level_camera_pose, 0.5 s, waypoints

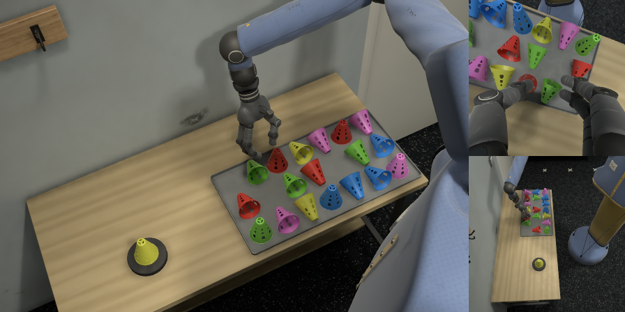R -20 1403 1074, 17 94 -31, -77 -7 -64, 50, tips 0 -37 177, 15 35 178, -15 36 178. Base. Camera 1570, -6 80 59, 100 8 0
R495851518517594469423493436050t500500500i500500500m500500500 B500500500

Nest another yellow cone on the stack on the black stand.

R522864542530583452415501447050
